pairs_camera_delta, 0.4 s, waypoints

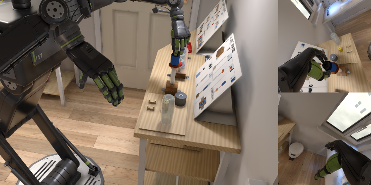R -103 -4 715, -3 81 59, 91 27 -32, 96, tips 15 -12 123, 21 106 124, 4 106 125, -13 107 122, -28 104 102. L 173 -201 1284, -3 80 59, -25 -58 77, 37, tips 15 -20 125, 24 -73 125, 6 -73 125, -10 -40 63, -22 -39 57. Base. Camera 1623, 3 -81 -59

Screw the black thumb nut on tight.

R: position x=+1 y=+1 z=-1 | L: position x=+1 y=+2 z=-3 rotation rx=+0.8 ry=-32.3 rz=-23.9 grip=+1 thumb thumb_x=+0 thumb_y=+0 thumb_z=+0 index index_x=+0 index_y=-1 index_z=+0 middle middle_x=+1 middle_y=+0 middle_z=+0 ring ring_x=+0 ring_y=+0 ring_z=+3 little little_x=+0 little_y=+0 little_z=+2 | base forward=+0 left=+0 turn_left=+0.0
